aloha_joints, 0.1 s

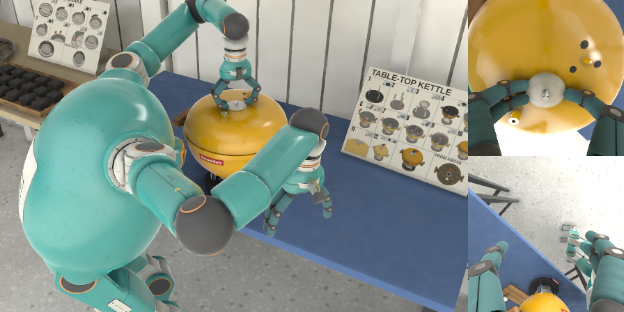R joints 107 110 -66 122 -66 96 35, 370 -368 254, -1 0 -100, -100 -9 1, 122, tips 0 -70 146, 12 69 146, -12 69 147. L joints 126 66 -67 124 -64 95 88, 365 109 278, 1 -1 -100, 100 0 1, 49, tips 0 34 131, 12 -32 131, -12 -32 131. Torso joints 407. Base. Camera 21 -1119 987, 22 79 -57, 96 -27 -1
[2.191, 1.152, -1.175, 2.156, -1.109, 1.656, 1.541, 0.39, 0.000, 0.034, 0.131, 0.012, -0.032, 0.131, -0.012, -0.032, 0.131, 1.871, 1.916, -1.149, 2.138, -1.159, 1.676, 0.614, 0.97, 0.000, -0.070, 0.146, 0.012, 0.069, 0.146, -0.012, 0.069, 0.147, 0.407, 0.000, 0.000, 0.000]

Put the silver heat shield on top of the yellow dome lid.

[2.195, 1.152, -1.172, 2.152, -1.104, 1.660, 1.540, 0.38, 0.000, 0.035, 0.132, 0.012, -0.032, 0.132, -0.012, -0.032, 0.132, 1.871, 1.916, -1.149, 2.138, -1.159, 1.675, 0.614, 0.97, 0.000, -0.071, 0.145, 0.012, 0.069, 0.146, -0.012, 0.069, 0.147, 0.407, 0.000, 0.000, 0.000]
